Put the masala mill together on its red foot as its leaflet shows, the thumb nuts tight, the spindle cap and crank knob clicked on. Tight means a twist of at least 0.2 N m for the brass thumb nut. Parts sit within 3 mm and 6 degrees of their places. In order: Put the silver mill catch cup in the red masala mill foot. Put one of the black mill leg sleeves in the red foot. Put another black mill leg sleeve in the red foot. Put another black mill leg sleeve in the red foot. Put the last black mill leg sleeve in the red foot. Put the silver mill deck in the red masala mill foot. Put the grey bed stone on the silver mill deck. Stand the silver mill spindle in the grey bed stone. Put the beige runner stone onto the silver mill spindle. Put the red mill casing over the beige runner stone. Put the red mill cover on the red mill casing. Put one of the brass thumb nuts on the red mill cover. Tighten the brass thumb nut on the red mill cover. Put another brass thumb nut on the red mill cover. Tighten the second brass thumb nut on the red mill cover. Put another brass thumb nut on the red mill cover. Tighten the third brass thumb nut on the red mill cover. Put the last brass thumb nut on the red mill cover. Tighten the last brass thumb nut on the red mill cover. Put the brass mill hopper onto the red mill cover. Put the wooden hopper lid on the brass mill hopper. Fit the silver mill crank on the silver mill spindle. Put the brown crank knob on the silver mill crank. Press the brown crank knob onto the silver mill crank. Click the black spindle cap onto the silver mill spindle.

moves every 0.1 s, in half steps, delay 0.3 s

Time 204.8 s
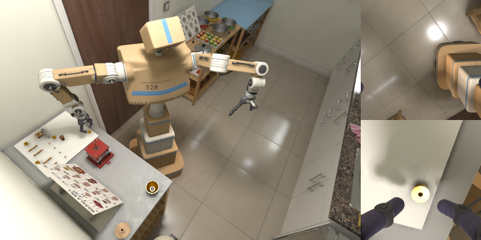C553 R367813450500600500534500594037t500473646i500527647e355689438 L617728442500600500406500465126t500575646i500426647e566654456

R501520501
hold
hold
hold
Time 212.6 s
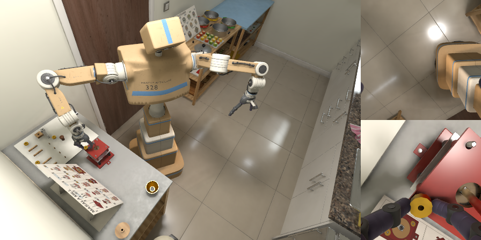C553 R382792401500600500600500491019t500482645i500518646e358684433 L617728442500600500406500465126t500575646i500426647e566654456

R501496504500608500500
R501494504500608500500
R501494504500608500500
R501494504500606500500
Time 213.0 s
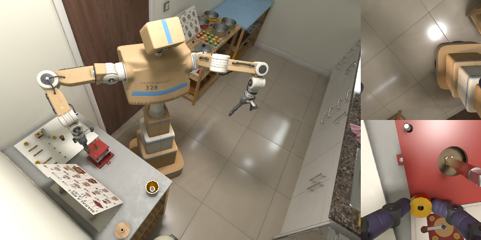C553 R382792401500600500562500421019t500482645i500518646e357687434 L617728442500600500406500465126t500575646i500426647e566654456

R501494504500602500500
R501494504500564500500
R501494504500520500500
hold
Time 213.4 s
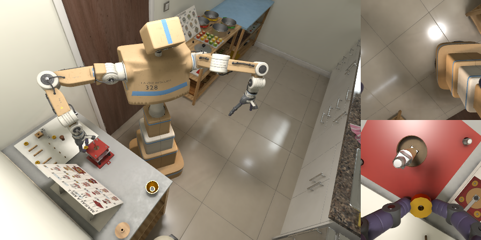C553 R382792401500600500485500401019t500482645i500518646e357688435 L617728442500600500406500465126t500575646i500426647e566654456

hold
R501496504500494500500t500505498i500492497
R501494504500482500500t500499500i500499500e503494494
R500494503500444500500t500498500i500502500
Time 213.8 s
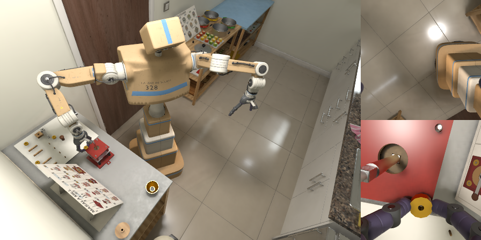C553 R382792401500600501458501409019t500482645i500518646e357688435 L617728442500600500406500465126t500575646i500426647e566654456

R500496503500404500500t500498500
R501498504500386500500
R500496503499384499500
R499496504499384499500
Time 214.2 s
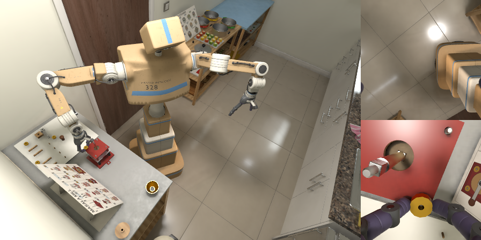C553 R383792401500600501477501403022t500480645i500519647e357687434 L617728442500600500406500465126t500575646i500426647e566654456

R500496503499384501500i500501500
R500496503499386501500
R501496504500382500500
R501496504500386500500
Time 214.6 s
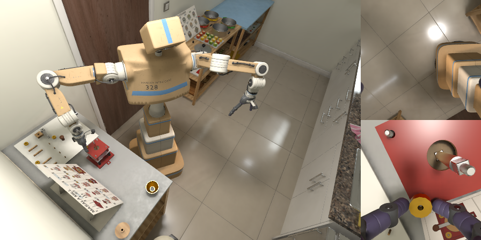C553 R382792401500600500560500420025t500479645i500520646e358685434 L617728442500600500406500465126t500575646i500426647e566654456

R501496504500386500500t500499500e507488490
R500496503500384500500
R501496504500386500500
R500496503500386500500
